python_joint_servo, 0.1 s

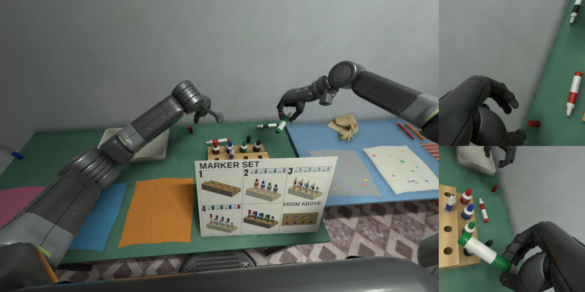R joints 82 58 -86 82 107 -55 -35, 536 -297 233, 0 0 -100, 61 79 0, 14, tips 14 29 125, 24 58 125, 6 57 125, -10 43 56, -22 42 51. L joints 59 15 -59 84 25 -76 20, 591 37 205, 20 26 -94, -86 50 -5, 32, tips 15 -23 125, 23 -71 125, 6 -70 125, -10 -40 66, -22 -39 59. Torso joints 393. Base. Head -4 52. Camera 68 -8 678, 61 -4 -79, -7 -100 0
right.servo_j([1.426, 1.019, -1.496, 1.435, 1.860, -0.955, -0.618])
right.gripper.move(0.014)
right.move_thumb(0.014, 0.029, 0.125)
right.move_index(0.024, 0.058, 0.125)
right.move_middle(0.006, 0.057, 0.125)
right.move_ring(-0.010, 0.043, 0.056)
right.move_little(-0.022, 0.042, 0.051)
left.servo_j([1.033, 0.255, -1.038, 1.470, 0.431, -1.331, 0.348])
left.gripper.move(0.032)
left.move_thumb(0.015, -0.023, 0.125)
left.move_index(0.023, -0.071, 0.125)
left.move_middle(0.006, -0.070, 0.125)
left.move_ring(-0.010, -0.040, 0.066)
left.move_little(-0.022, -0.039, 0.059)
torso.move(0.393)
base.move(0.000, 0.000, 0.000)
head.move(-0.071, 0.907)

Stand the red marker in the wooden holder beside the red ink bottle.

right.gripper.move(0.000)
right.move_thumb(0.014, 0.045, 0.120)
right.move_index(0.023, 0.052, 0.123)
right.move_middle(0.005, 0.048, 0.120)
right.move_ring(-0.011, 0.043, 0.056)
right.move_little(-0.022, 0.041, 0.051)
left.servo_j([1.014, 0.235, -0.999, 1.428, 0.399, -1.360, 0.457])
left.move_thumb(0.015, -0.024, 0.125)
left.move_little(-0.021, -0.039, 0.059)
